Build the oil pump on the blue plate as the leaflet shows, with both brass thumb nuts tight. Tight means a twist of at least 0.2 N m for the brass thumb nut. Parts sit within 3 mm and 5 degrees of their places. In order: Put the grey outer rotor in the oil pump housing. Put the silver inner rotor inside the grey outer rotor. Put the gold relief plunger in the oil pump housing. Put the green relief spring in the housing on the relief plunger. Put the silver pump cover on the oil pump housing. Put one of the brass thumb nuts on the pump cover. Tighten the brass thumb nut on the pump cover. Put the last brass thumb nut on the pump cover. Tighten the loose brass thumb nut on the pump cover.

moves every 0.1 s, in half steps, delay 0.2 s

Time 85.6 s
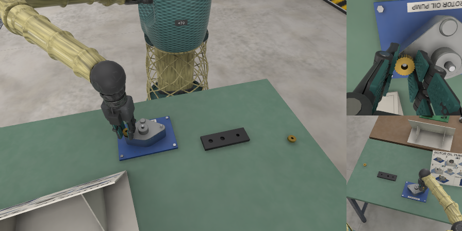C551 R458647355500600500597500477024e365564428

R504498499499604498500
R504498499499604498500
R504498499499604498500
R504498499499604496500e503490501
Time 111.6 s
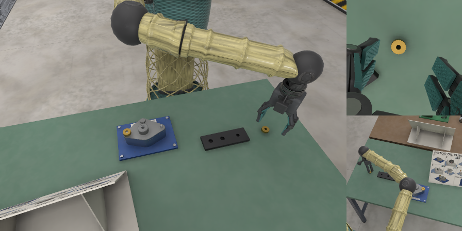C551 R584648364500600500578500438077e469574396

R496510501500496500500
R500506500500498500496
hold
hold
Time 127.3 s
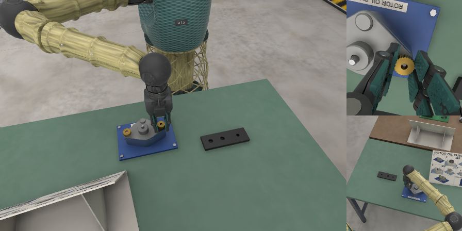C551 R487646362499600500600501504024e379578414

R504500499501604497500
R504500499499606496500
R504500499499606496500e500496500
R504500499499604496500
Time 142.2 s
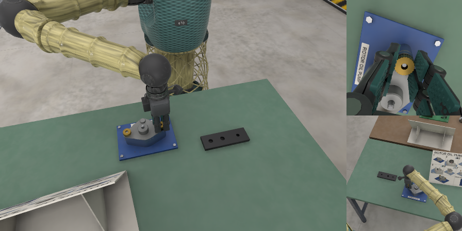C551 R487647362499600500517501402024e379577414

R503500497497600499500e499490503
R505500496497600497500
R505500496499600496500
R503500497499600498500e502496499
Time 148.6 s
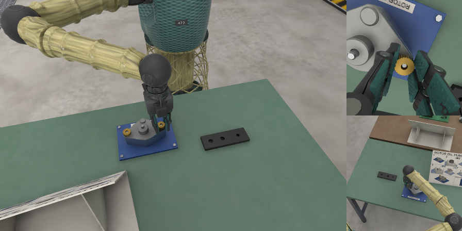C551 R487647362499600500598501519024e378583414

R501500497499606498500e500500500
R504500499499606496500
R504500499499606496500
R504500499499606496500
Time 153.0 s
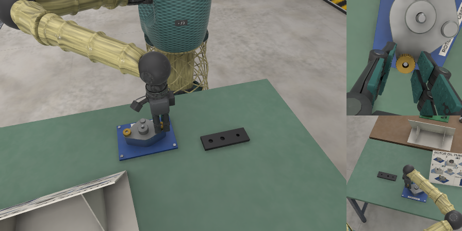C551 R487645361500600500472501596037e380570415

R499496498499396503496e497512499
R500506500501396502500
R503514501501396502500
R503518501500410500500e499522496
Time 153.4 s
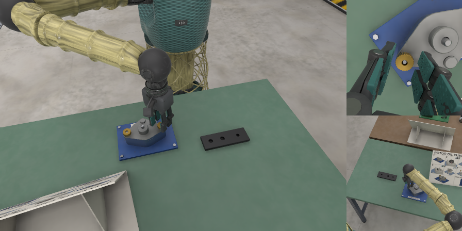C551 R487643361499600500413500550034e379572415

R500518500500432500500
R497514499498460501500
R500506500498484501478
hold
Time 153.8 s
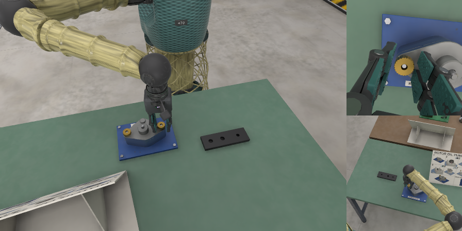C551 R487647361500600500400500492034e379576414

hold
hold
hold
R501498502502518499500
R501498502502542499500
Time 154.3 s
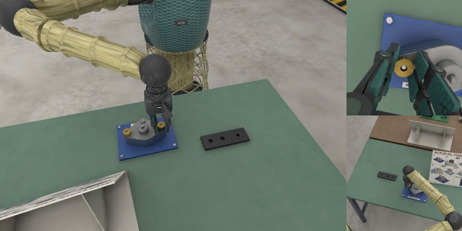C551 R487647361500600499401500488025e379576414

R502498499500568500500
R501498497500592500500e504496499
R501498497499604498500
R503498497497608499500
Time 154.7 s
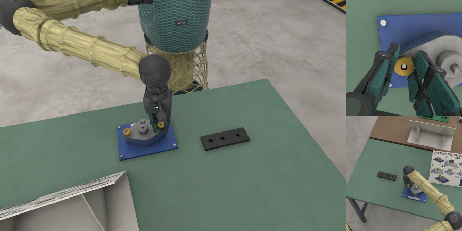C551 R487647362499600500401499516025e379575414

R503498497497604499500
R501498497499588498500e497492503
R504498499499560498500
R503498497499532498500
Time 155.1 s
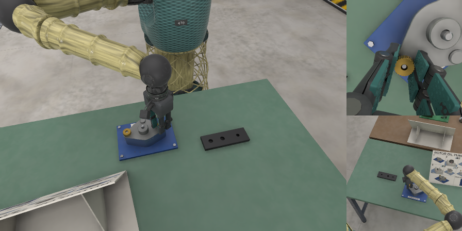C551 R487647362499600500438500579025e380572414

hold
hold
R503498497498504501514
R503498497498504501512
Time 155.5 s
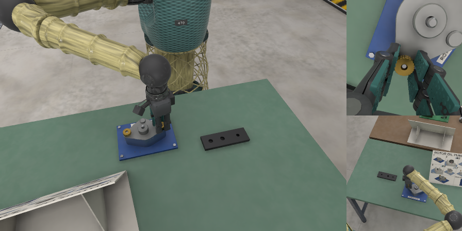C551 R487647362500600500461500592024e380572415

hold
hold
R499500503
R498500501
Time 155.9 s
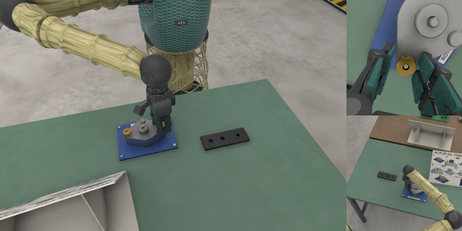C551 R487647361499600500462500592036e380572414

hold
hold
R503494501
R501486502
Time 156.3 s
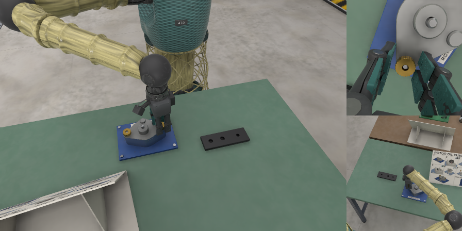C551 R487647361500600499462500593036e380572415

R501472504500498500500
R500456506500494500505
R497440516500488500500e491478512
R494428525500480500527e485478516
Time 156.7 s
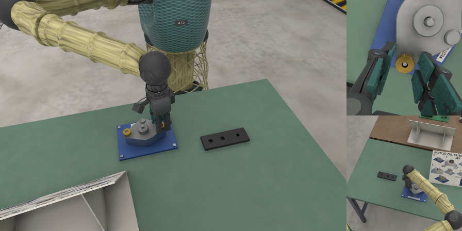C551 R487644362500600499462500592036e380570415

R493420534500472500500e482474520
R494420541501466502540e482470521
R491422546501466502531e479470525
R490424548501466502535e479478523
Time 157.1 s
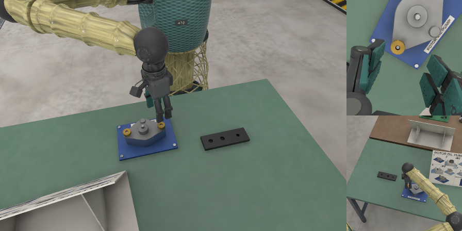C551 R486629366500600499449501586064e377565419

R489432547503468501500e480478522
R492446541503474501506e485480518
R494462530502482499500
R497476520500488500500
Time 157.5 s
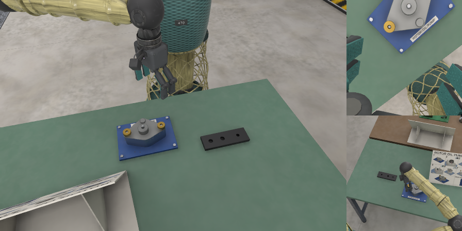C551 R484613376500600499429501571110e372560424

R499490509
hold
hold
hold
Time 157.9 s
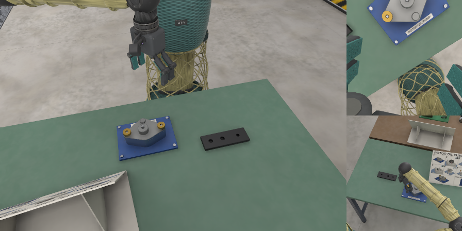C551 R482607381500600499423501563112e370557426

hold
hold
hold
hold
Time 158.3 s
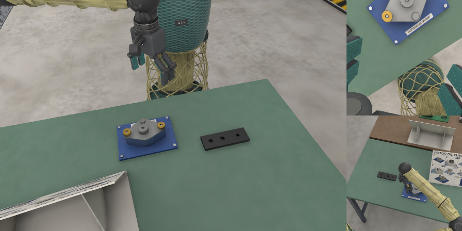C551 R483607381500600499423500563112e370557426

hold
hold
hold
hold
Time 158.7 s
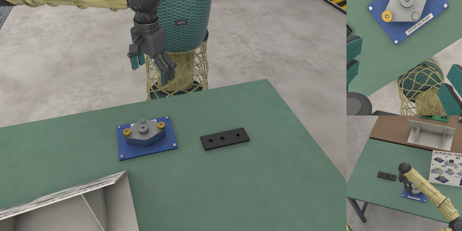C551 R483607381500600499423500563112e370557426

done
